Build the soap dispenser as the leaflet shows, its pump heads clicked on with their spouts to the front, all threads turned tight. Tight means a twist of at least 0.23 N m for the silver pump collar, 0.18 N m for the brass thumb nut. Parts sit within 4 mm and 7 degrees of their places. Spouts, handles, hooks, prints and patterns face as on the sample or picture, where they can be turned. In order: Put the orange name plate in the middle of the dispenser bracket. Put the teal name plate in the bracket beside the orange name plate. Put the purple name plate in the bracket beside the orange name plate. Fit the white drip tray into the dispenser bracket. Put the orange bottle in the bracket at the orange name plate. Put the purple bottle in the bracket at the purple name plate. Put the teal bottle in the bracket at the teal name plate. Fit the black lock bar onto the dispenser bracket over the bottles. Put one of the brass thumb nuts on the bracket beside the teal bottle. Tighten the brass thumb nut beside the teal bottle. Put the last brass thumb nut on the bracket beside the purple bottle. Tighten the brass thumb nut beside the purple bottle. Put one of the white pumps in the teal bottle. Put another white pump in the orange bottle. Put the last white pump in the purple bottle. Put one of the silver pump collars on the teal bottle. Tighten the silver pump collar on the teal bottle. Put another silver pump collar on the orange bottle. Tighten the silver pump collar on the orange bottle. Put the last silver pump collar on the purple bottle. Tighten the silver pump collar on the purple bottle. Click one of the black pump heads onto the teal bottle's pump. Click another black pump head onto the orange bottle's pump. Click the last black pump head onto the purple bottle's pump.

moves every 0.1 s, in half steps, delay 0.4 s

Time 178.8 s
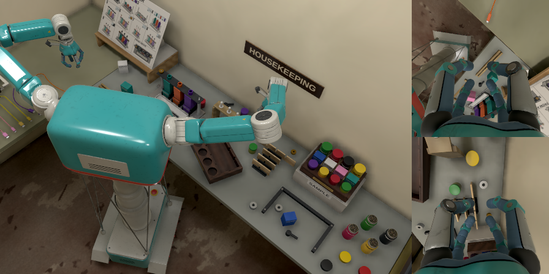C556 R591837503503600508600497500032t500477623i523500623m500523623r478500623e561760436 L362820565501600499434501575035t500524623i524500623m500476623r476500623e299762529

R563568470499496498500
R538582484
R520590497
R510592503
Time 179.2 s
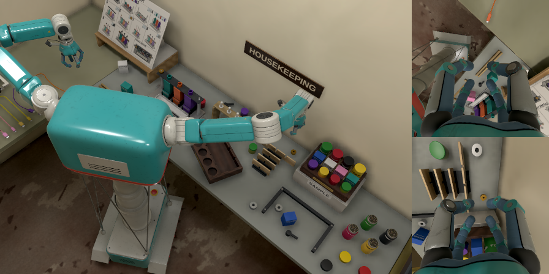C556 R614842489503600508600497505032t500477623i523500623m500523623r478500623e564765439 L362820565501600499434501575035t500524623i524500623m500476623r476500623e299762529

R503586508
R500566507502500499500
R500544503
R500518500
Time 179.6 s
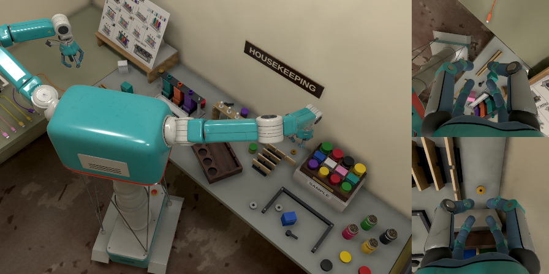C556 R622864487503600507600497507032t500477623i523500623m500523623r478500623e568777445 L362820565501600499434501575035t500524623i524500623m500476623r476500623e299762529

R500504500
R500498500
hold
hold
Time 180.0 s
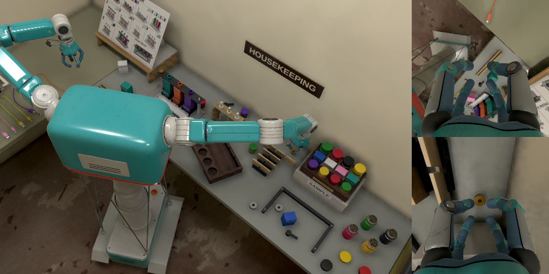C556 R622875488503600508600496507032t500477623i523500623m500523623r478500623e570783448 L362820565501600499434501575035t500524623i524500623m500476623r476500623e299762529

hold
hold
R500498500
hold
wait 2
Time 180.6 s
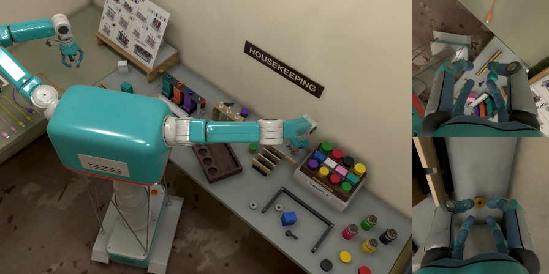C556 R622875488503600508600496507032t500477623i523500623m500523623r478500623e570783448 L362820565501600499434501575035t500524623i524500623m500476623r476500623e299762529

R499516498
R499534498500502500500
R500540500
R500532503
R498518501
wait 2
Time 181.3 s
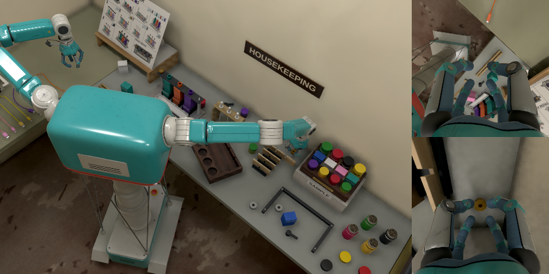C556 R622881488503600508600496506032t500477623i523500623m500523623r478500623e571788449 L362820565501600499434501575035t500524623i524500623m500476623r476500623e299762529

Rt500505500i496500500m500497500r504500500
R502498499m500496500r505500500
Rt500505500i495500500m500496500r505500500
Rt500505500i495500500m500495500r505500500
